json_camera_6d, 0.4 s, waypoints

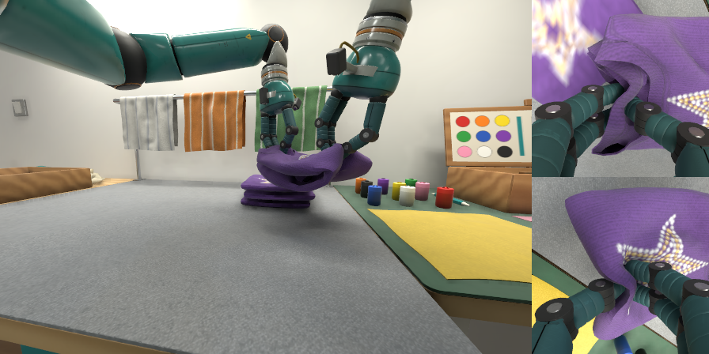R 123 -41 318, -19 91 36, -59 -40 70, 0, tips 0 -2 144, 12 12 145, -12 13 146. L 32 -59 432, 8 100 6, 62 -1 -78, 0, tips 0 9 145, 12 -4 146, -12 -4 147. Base. Head 34 8. Camera 922, 0 -99 -14
{"right": {"position": [0.123, -0.041, 0.318], "rotation": [-0.783, 0.084, -0.617, -0.594, -0.396, 0.700], "gripper": 0.000, "thumb": [0.000, -0.002, 0.144], "index": [0.012, 0.012, 0.145], "middle": [-0.012, 0.013, 0.146]}, "left": {"position": [0.032, -0.059, 0.432], "rotation": [0.778, -0.097, 0.621, 0.623, -0.006, -0.782], "gripper": 0.000, "thumb": [0.000, 0.009, 0.145], "index": [0.012, -0.004, 0.146], "middle": [-0.012, -0.004, 0.147]}, "base": [0.000, 0.000, 0.000], "head": [0.601, 0.141]}

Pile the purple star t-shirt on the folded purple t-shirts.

{"right": {"position": [0.092, -0.047, 0.348], "rotation": [-0.910, 0.061, -0.411, -0.392, -0.450, 0.802], "gripper": 0.000, "thumb": [0.000, 0.023, 0.128], "index": [0.012, -0.007, 0.137], "middle": [-0.012, -0.009, 0.136]}, "left": {"position": [0.031, -0.067, 0.480], "rotation": [0.907, -0.069, 0.416, 0.421, 0.074, -0.904], "gripper": 0.000, "thumb": [0.000, -0.018, 0.129], "index": [0.012, 0.017, 0.135], "middle": [-0.012, 0.018, 0.134]}, "base": [0.000, 0.000, 0.000], "head": [0.600, 0.141]}
